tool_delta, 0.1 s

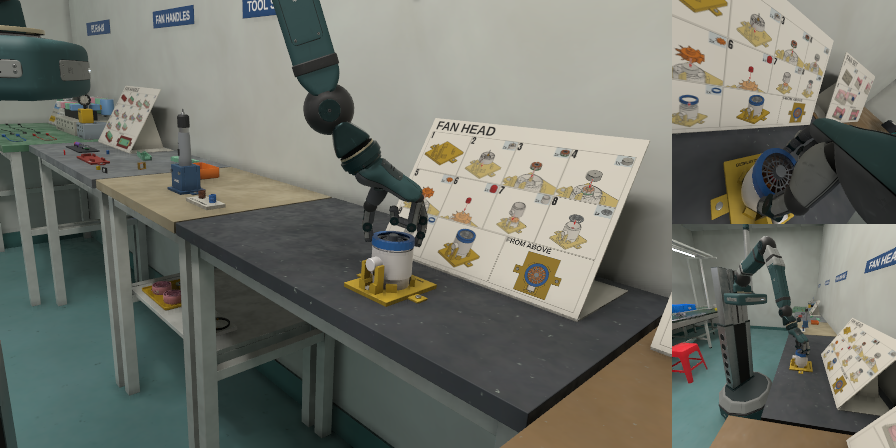R 105 251 814, 0 99 16, 99 3 -17, 44, tips 14 6 125, 15 86 126, 6 44 67. Base. Camera 343, 1 27 96, 100 -4 0

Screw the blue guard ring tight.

R498498502487535538485t503514500i501486500m500500498
